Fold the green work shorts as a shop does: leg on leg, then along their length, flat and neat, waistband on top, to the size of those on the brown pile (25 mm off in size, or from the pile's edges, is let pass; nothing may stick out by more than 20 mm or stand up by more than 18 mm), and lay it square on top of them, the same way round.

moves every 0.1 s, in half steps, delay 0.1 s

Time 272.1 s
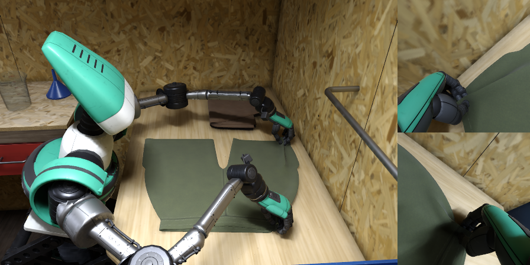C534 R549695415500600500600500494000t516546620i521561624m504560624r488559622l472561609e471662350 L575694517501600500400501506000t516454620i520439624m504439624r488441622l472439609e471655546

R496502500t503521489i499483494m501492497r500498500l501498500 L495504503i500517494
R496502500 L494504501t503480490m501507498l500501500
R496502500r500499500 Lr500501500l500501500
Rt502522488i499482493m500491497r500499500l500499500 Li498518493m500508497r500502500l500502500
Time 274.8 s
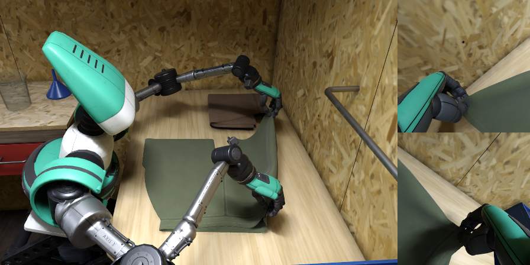C534 R541677415507600499600493497000t517546621i521561625m504559625r488554622l473557609e468656347 L560661517507600500400507504000t515454621i519440626m504443625r488447622l472445609e462645556

R476476501501500497500i499480492 L453456500500498496500
R476478501 L450460502
R476478501498498496500 L447464501499500498500
R476478501 L449466500499500498500e469490524
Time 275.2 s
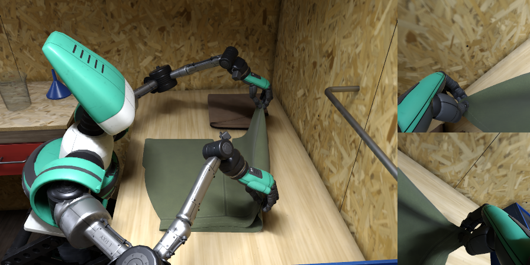C534 R537672415509600500600491497000t516546621i520561625m504559625r488554622l473557609e467655345 L550653517510600500401510503000t515454621i517440626m504443625r488448622l472445609e457643561

R476482501 L449470500e470488521
R476484501501500497500 L450474502499498498500
R476484501 L452476501
R476488501501500497500 L453482500499500498500
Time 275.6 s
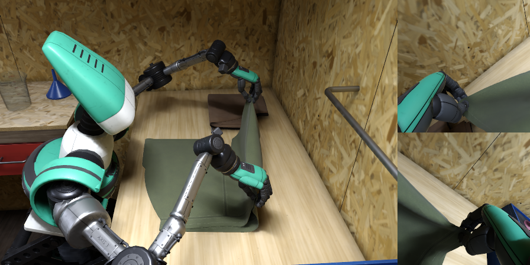C534 R532668415512599500599488498000t516546621i520561625m504559625r488554622l473557609e465653344 L540647517512599500401512502000t515454621i517440626m504443625r488448622l472445609e451641565

R478488500499498498500 L455484499501500497500
R479490499499498498500 L458486500
R480490501499500498500 L461486501
R482492500 L465490501500500500500
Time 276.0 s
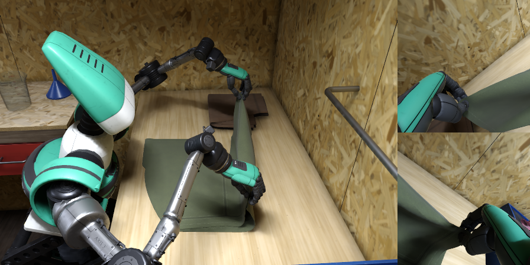C534 R528667415513599500599487499000t516546621i520561625m504559625r488554622l473557609e464653342 L532644517514599500401514502000t515454621i517440626m504443625r488448622l472445609e446641569

L478494500
R496498500
hold
hold
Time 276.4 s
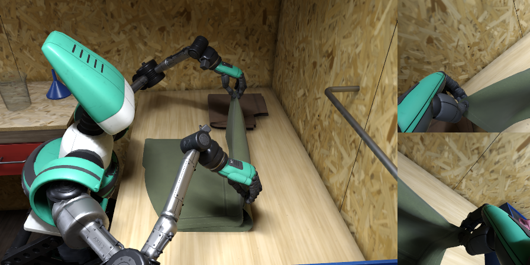C534 R526666415513599500599487498000t516546621i520561625m504559625r488554622l473557609e463652342 L527643518514599500401514502000t515454621i517440626m504443625r488448622l472445609e443641570

hold
hold
hold
hold
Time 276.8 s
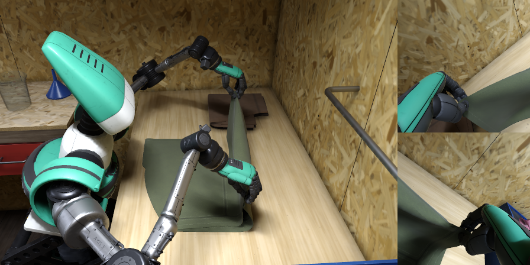C534 R526666415513599500599487498000t516546621i520561625m504559625r488554622l473557609e463652342 L527643518514599500401514502000t515454621i517440626m504443625r488448622l472445609e444641570

hold
hold
hold
hold
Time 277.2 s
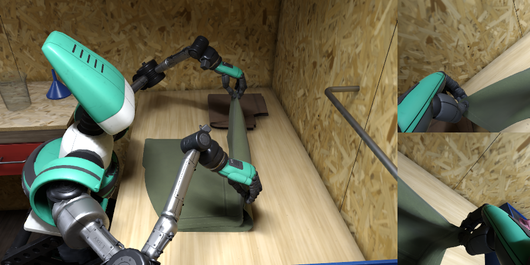C534 R526666415513599500599487498000t516546621i520561625m504559625r488554622l473557609e463652342 L527643518514599500401514502000t515454621i517440626m504443625r488448622l472445609e444641570

hold
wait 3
R500500500 L500500500
L500502500e493496503
R500502500 Le492488502
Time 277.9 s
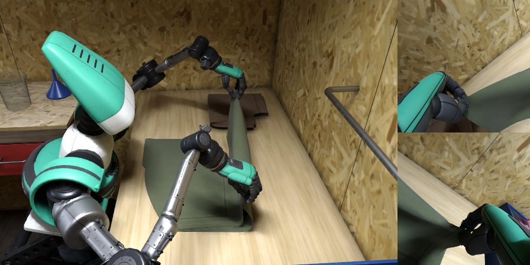C534 R526666415513599500599487498000t516546621i520561625m504559625r488554622l473557609e463652342 L528643517514599500401514502000t515454621i517440626m504443625r488448622l472445609e444641570

Re489488496 Le487484504
Re485482496 L498500501e486480502
R499500498e482476495 Le482476504
Re480472494 L501502502e479470503
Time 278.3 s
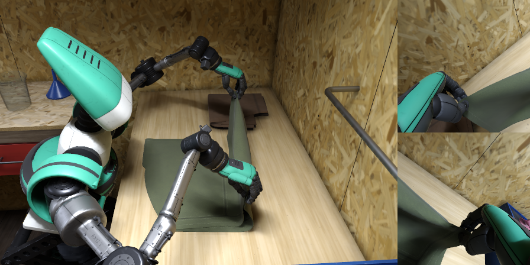C534 R526666415513599500599487498000t516546621i520561625m504559625r488554622l473557609e462650341 L528643517514599500401514502000t515454621i517440626m504443625r488448622l472445609e442638570

R500504500e480470496 L501504502e479468503
Re479464497 Le479464503
Re479464497 Le479462501
Re479462497 Le479460501
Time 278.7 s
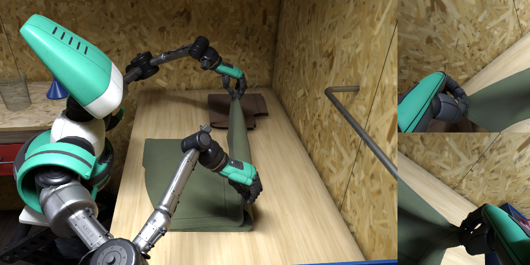C534 R526666415513599500599487498000t516546621i520561625m504559625r488554622l473557609e458643341 L528643518513599500401513502000t515454621i517440626m504443625r488448622l472445609e438631571

Re479462499 Le480460501
Re480464501 Le482460500
R500500500e482464500 L500498500e482460500
R500500500499500498500e485466501 Le485464501
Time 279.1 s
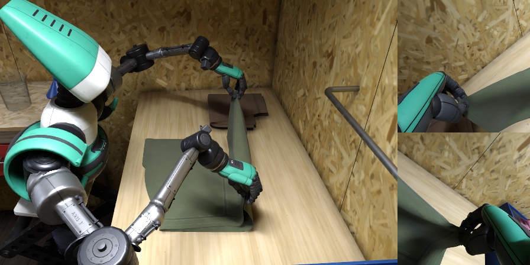C534 R526666415513599500599487498000t516546621i520561625m504559625r488554622l473557609e454635341 L528643518513599500401513502000t515454621i517440626m504443625r488448622l472445609e434623571

R500500500e487470500 Le487468500
R500498500e487472502 Le488470499
Re489476501 L500496500e491474500
R499496498e491478500 Le493478499
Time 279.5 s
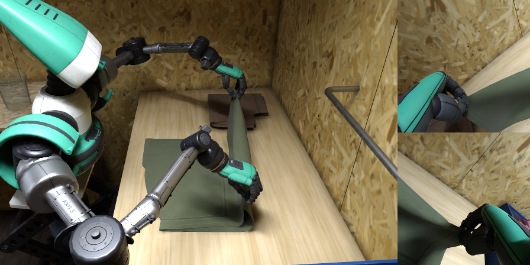C534 R526666415514599499599486499000t516546621i520561625m504559625r488554622l473557609e451629341 L528643518513599500401513502000t515454621i517440626m504443625r488448622l472445609e431616571

Re494486501 Le494484501
L500496500
hold
hold
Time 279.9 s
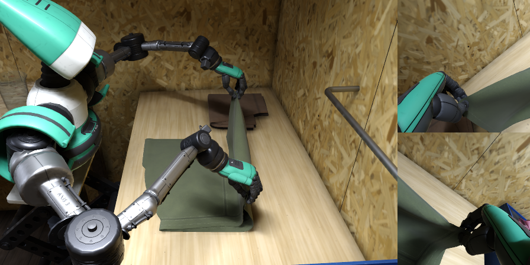C534 R526666415514599499599486499000t516546621i520561625m504559625r488554622l473557609e450626342 L527643518513599500401513502000t515454621i517440626m504443625r488448622l472445609e430612571

R500496500
hold
L498496501
hold
B498500500
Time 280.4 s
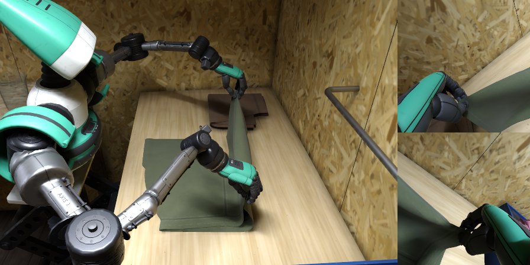C534 R526666415514599499599486499000t516546621i520561625m504559625r488554622l473557609e450626342 L528643518513599500401513502000t515454621i517440626m504443625r488448622l472445609e430612571

B488501500
B472502500
B458503500
R485488501501500497500 B452503500
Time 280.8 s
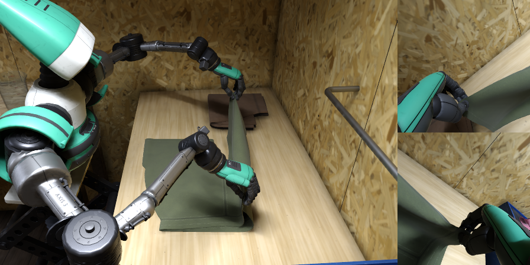C534 R522667415513599499599487499000t516546621i520561625m504559625r488554622l473557609e445626342 L524644518512599500401512502000t515454621i517440626m504443625r488448622l472445609e425612571

B455503500
B467502501
B485501501
hold
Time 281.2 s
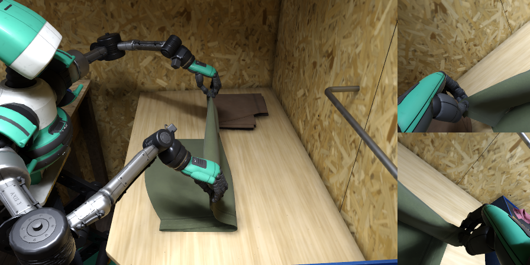C534 R501665416515599500599485499000t516546621i520561625m504559625r488554622l473557609e427626342 L503642518514599500401514502000t515454621i517440626m504443625r488448622l472445609e407612571

hold
R502500499
hold
hold
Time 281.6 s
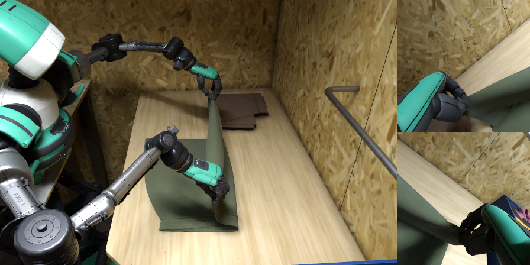C534 R503666416513599500599487499000t516546621i520561625m504559625r488554622l473557609e426626342 L505644518513599500401513502000t515454621i517440626m504443625r488448622l472445609e406613571

hold
hold
hold
hold
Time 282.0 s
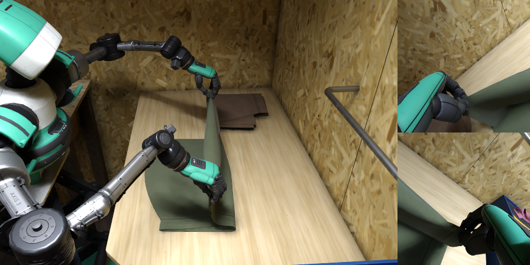C534 R502666416514599500599486499000t516546621i520561625m504559625r488554622l473557609e426626342 L504643518514599500401514502000t515454621i517440626m504443625r488448622l472445609e406612571

hold
hold
R500500500 L500500500
hold
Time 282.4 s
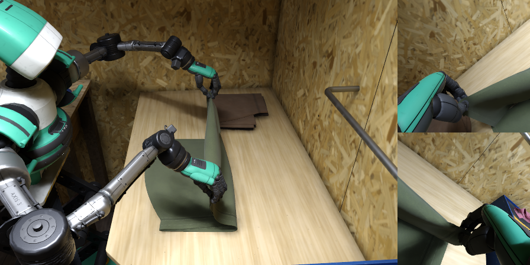C534 R502666416514599500599486499000t516546621i520561625m504559625r488554622l473557609e426626342 L504643518514599500401514502000t515454621i517440626m504443625r488448622l472445609e406612571

hold
hold
hold
hold
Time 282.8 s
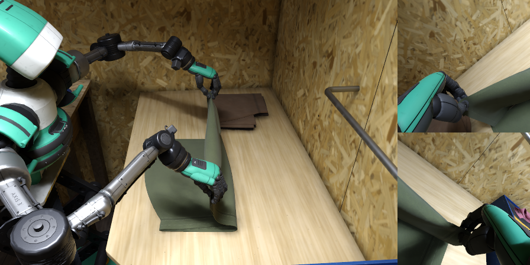C534 R502666416514599500599486499000t516546621i520561625m504559625r488554622l473557609e426626342 L504643518513599500401513502000t515454621i517440626m504443625r488448622l472445609e406612571

hold
hold
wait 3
R500500500 L500500500
R500502500e496490502 Le497490499
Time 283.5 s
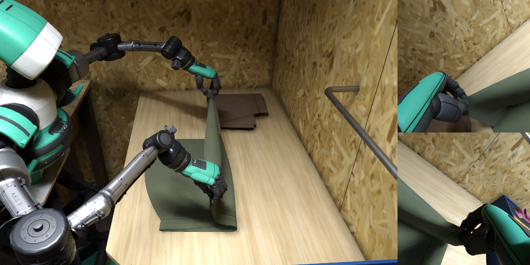C534 R502666416514599500599486499000t516546621i520561625m504559625r488554622l473557609e426626342 L504643518514599500401514502000t515454621i517440626m504443625r488448622l472445609e406612571

Re495482503 L500502500e495480498
Re491474504 Le492472497
Re491476504 Le494472496
Re491470504 Le492466497
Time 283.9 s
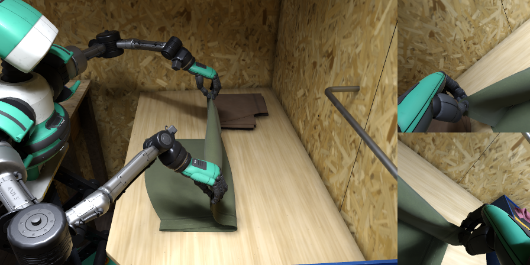C534 R502666416514599500599486499000t516546621i520561625m504559625r488554622l473557609e425623343 L504643518513599500401514502000t515454621i517440626m504443625r488448622l472445609e406609571

Re492470506 Le494466496
Re492470506 L500500500e494466496
Re492470506 Le494468496
R499500498e494474505 L498500501e496472497
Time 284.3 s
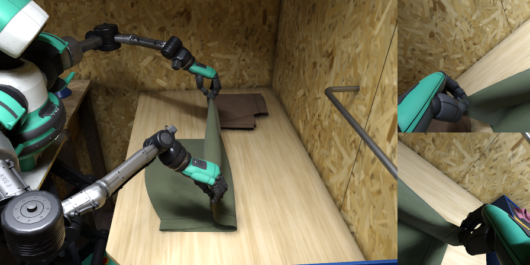C534 R502666416514599500599486499000t516546621i520561625m504559625r488554622l473557609e424617344 L504643518513599500401513502000t515454621i517440626m504443625r488448622l472445609e404602570

Re495478504 L498498501e496476497
Re495484504 L500498500e498482496
R500498500 Le499486498
hold
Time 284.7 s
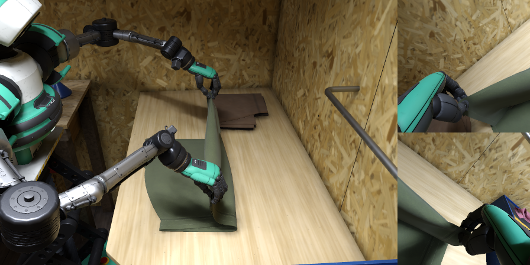C534 R502666416514599500599486499000t516546621i520561625m504559625r488554622l473557609e423612345 L504643518513599500401513502000t515454621i517440626m504443625r488448622l472445609e404597570

hold
hold
hold
hold
hold
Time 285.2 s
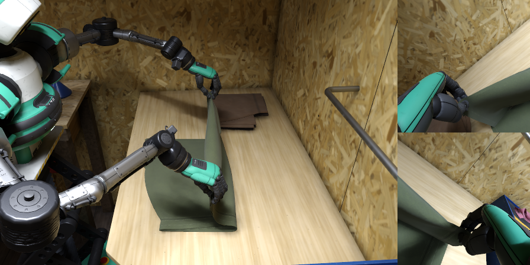C534 R502666416514599500599486499000t516546621i520561625m504559625r488554622l473557609e422612345 L504643518513599500401513502000t515454621i517440626m504443625r488448622l472445609e404596569

hold
hold
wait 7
R494500501 L487500502501500497500
R489502501 L476502501500500496500
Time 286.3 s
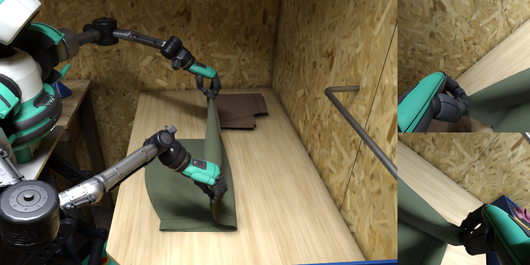C534 R502666416514599500599486499000t516546621i520561625m504559625r488554622l473557609e422611345 L504643518514599500401514502000t515454621i517440626m504443625r488448622l472445609e404596569

R485502501499500498500 L467504500499500494500
R484502499 L465506501499500494500
R482504500 L463508502499500494500
R484506499 L461512501501500493500
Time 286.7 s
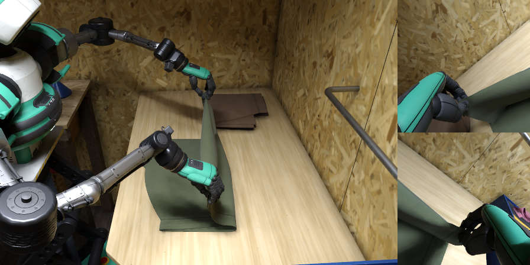C534 R500666416515599500599485499000t516546621i520561625m504559625r488554622l473557609e421612344 L498644518518598500402518502000t515454621i517440626m504443625r488448622l472445609e398597572

R484506499499502498500 L460514499501500493500
R482506500 L457516498498500492500
R480508501501500497500 L456520501498500492500
R480510501 L454522502500500491500
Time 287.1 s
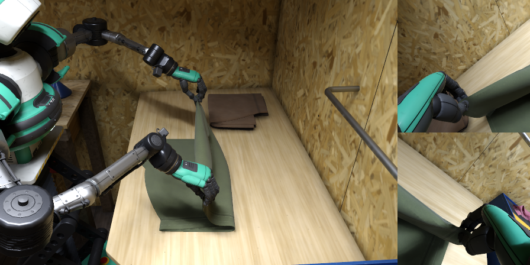C534 R496668416515599499599485498000t516546621i520561625m504559625r488554622l473557609e420612343 L490647518523597499403523502000t515454621i517440626m504443625r488448622l472445609e391598575

R479512499 L456524501500500491500
R479512499499500498500 L456528501501500493500
R480512501 L456532501501500493500
R480514501 L455534499500500491500
